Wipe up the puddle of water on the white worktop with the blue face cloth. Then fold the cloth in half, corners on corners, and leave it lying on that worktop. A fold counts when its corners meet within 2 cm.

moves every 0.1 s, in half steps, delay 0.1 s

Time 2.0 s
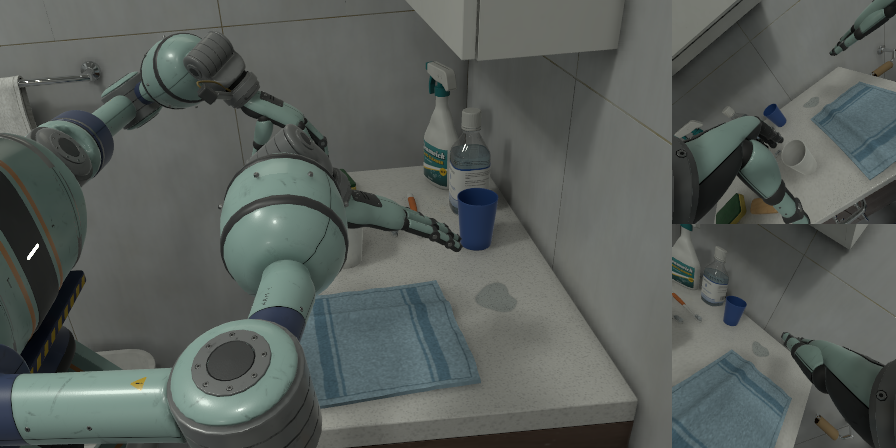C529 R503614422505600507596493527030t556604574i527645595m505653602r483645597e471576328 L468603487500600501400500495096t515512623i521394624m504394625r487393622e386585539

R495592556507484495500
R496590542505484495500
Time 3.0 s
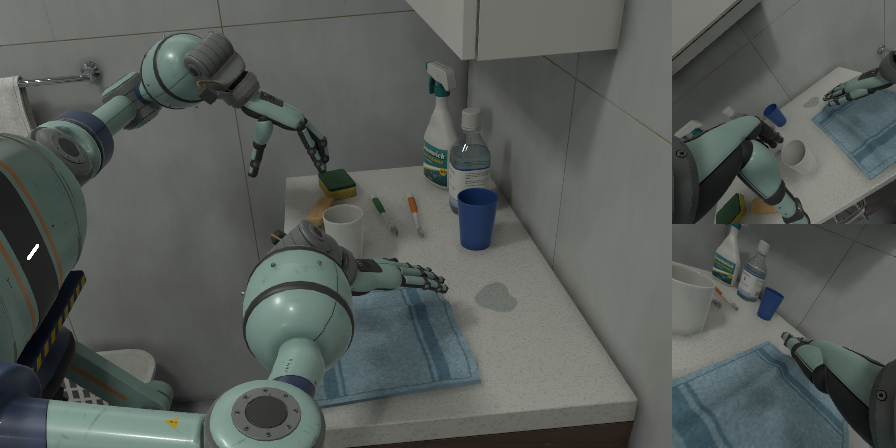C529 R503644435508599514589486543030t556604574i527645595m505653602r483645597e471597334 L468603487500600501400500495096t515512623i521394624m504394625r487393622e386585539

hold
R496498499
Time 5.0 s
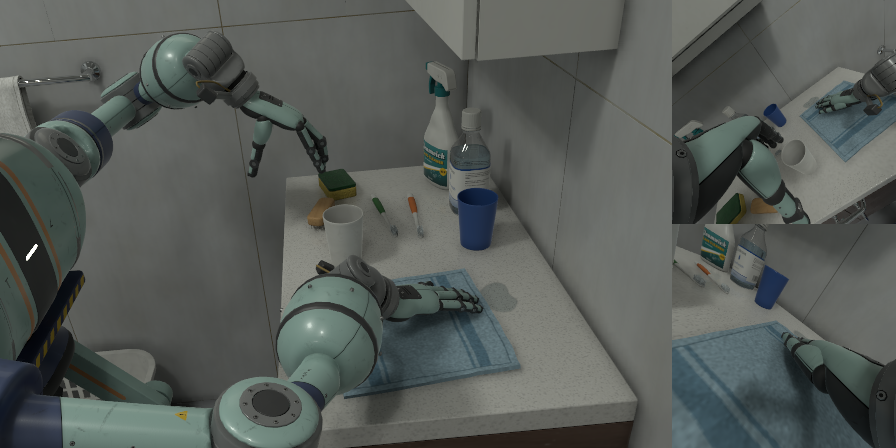C529 R519661442511598515589484543031t556604574i527645595m505655599r482647596e469605343 L468603487500600501400500494096t515512623i521394624m504394625r487393622e386585539

R561510524m498494507r500495505
R559510524m498494507r500495505
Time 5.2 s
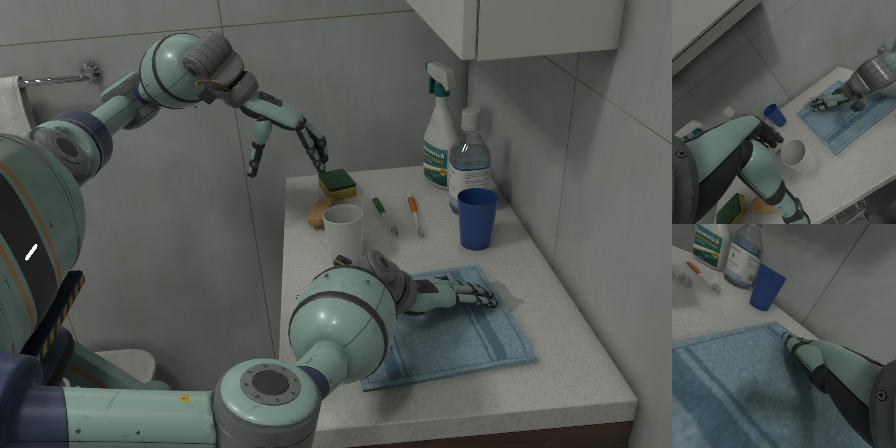C529 R526661445511598516589483543031t556604574i527645595m505655600r483646596e469604348 L468603487500600501400500494096t515512623i521394624m504394625r487393622e386585539

R555510521m498494507
R550510518m499494507
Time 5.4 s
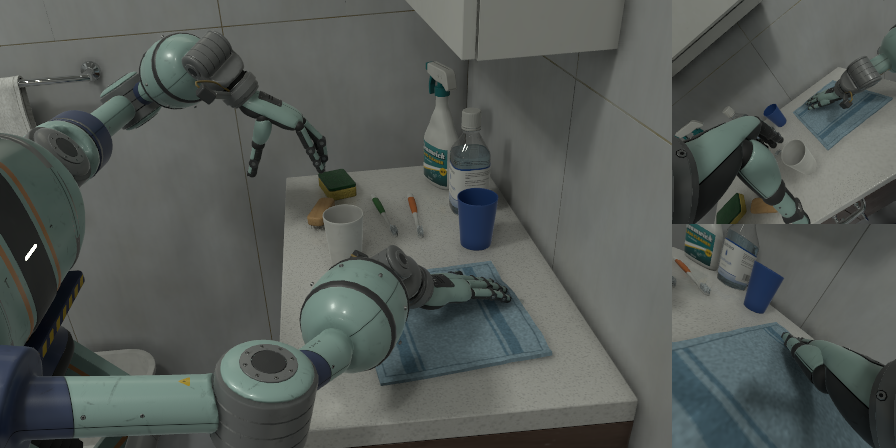C529 R533661448511598516589483543030t556604574i527645595m504654601r483645597e469603354 L468603487500600501400500494096t515512623i521394624m504394625r487393622e386585539

R538510513r499496504
R527510507
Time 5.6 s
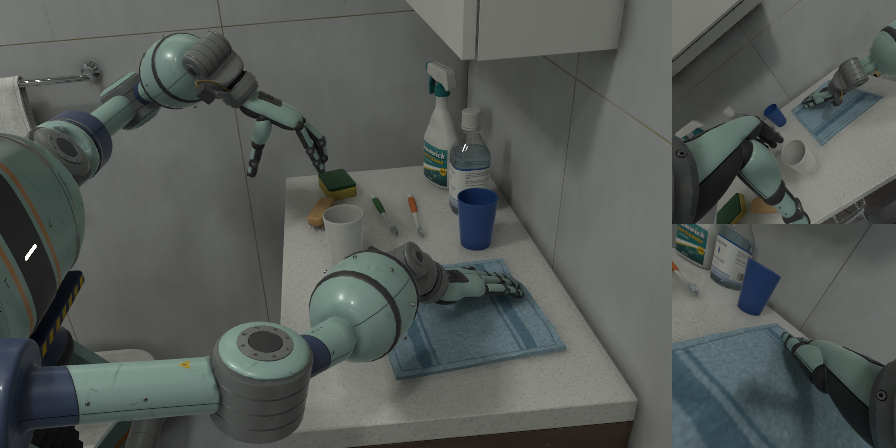C529 R538661450512598516589483543030t556604574i527645595m504654602r483644598e467602360 L468603487500600501400500494096t515512623i521394624m504394625r487393622e386585539

R512510500m499494506r499497504
R501510496496500509500
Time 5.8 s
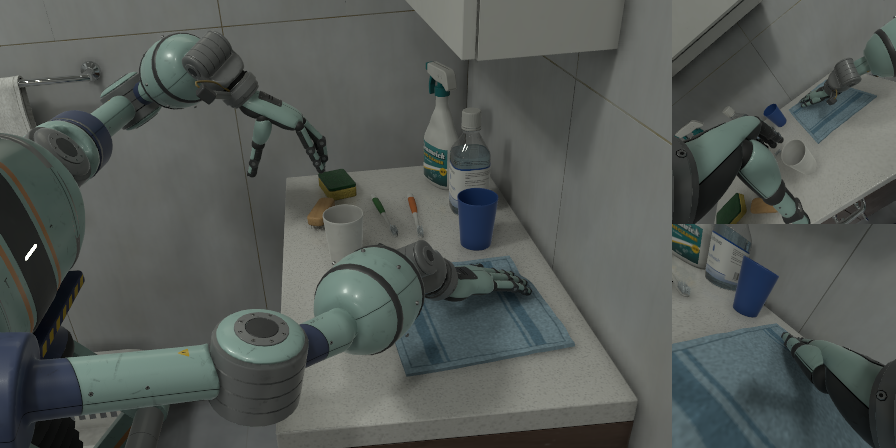C529 R541661451512598516589482543030t556604574i527645595m505653602r483644598e466602365 L468603487500600501400500494096t515512623i521394624m504394625r487393622e386585539

R493510493
hold
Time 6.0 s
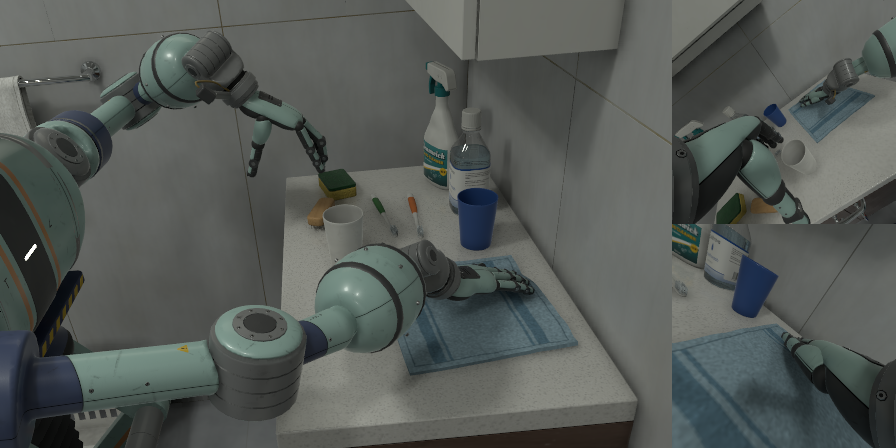C529 R542661452512598516588482543030t556604574i527645595m504653602r482645598e466602367 L468603487500600501400500495096t515512623i521394624m504394625r487393622e386585539

Rr499497503
R491508492
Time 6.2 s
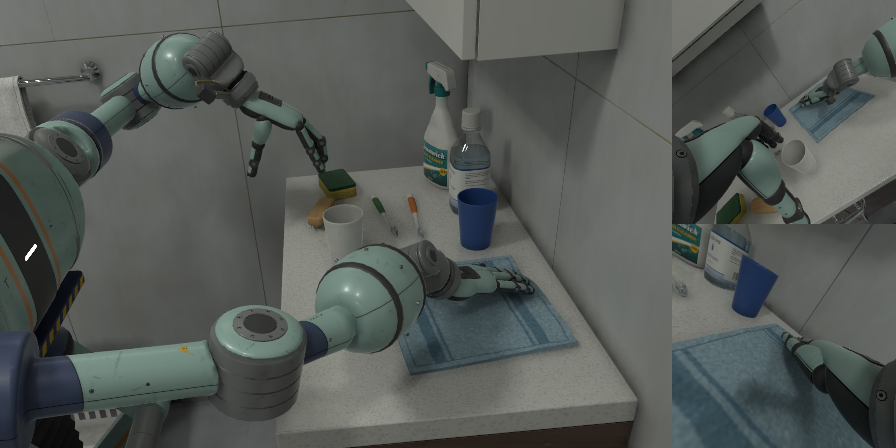C529 R542661452512598516588482543030t556604574i527645595m504653602r482645598e466602367 L468603487500600501400500495096t515512623i521394624m504394625r487393622e386585539

R489492492
R484474489
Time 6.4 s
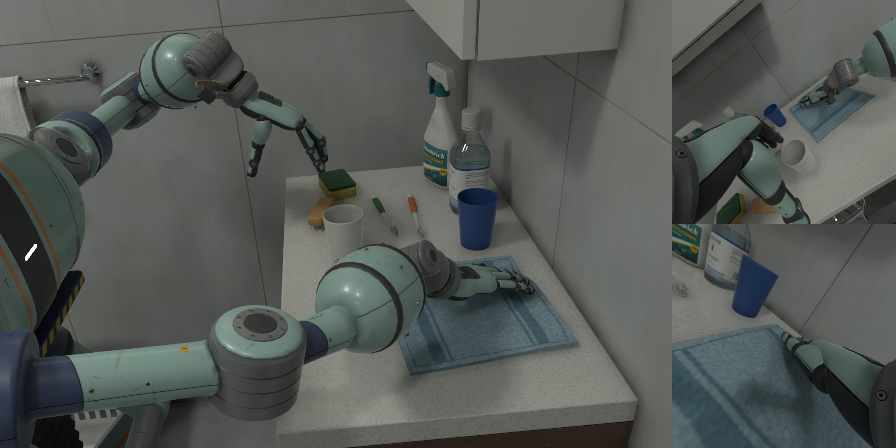C529 R542660452512598516588482543030t556604574i527645595m504653602r482645598e466602366 L468603487500600501400500495096t515512623i521394624m504394625r487393622e386585539

R469458482
R454446477m499498503r500501500
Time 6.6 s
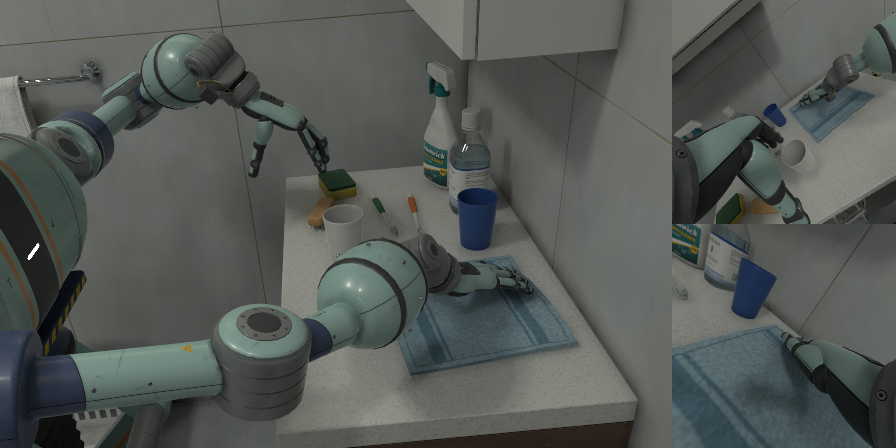C529 R541658451509598515589485543028t556604574i527645595m504649606r481642600e466600365 L469603488499600501400499495096t515512623i521394624m504394625r487393622e386585539

R437446469500500502500m500503498r501502497e514490439
R422460462m501504495r501502497
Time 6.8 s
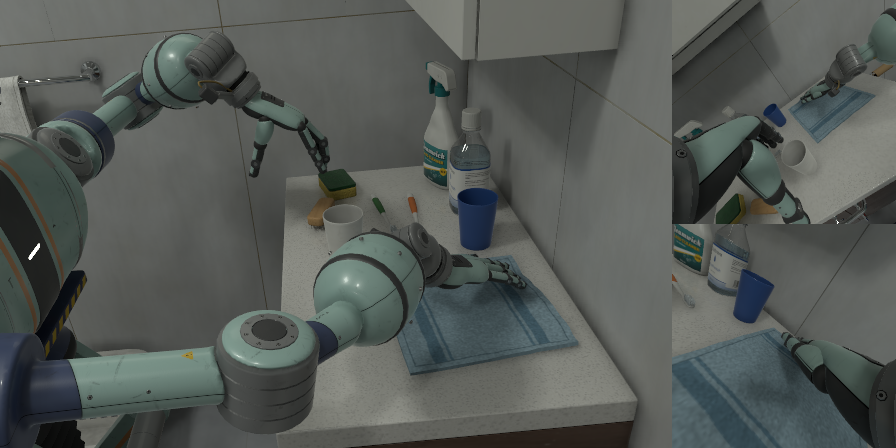C529 R536652448509599515589486543028t556604574i527645595m503649607r481643600e469598359 L468603487499600501400500495096t515512623i521394624m504394625r487393622e386585539

R414476459m501503496
R412484459m501502497
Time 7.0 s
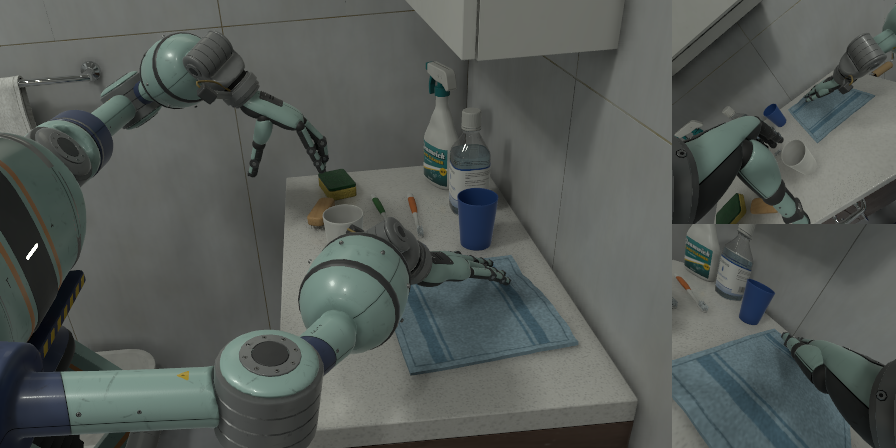C529 R527649444509598515589485543029t556604574i527645595m504651605r482644598e470597350 L468603487500600501400500495096t515512623i521394624m504394625r487393622e385584539

R411492456
R409498456
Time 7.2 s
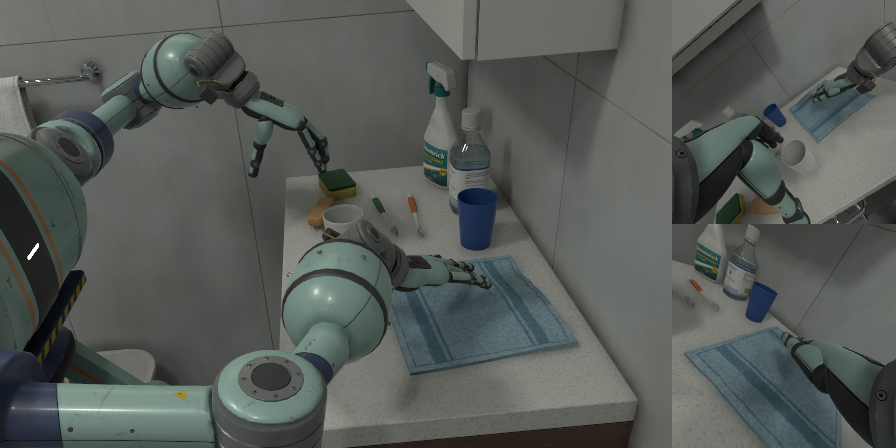C529 R518647439509598515589485543029t556604574i527645595m504650606r482644597e471596342 L468603487499600501400499495096t515512623i521394624m504394625r487393622e385584539

R410510458m500503496
R414524459
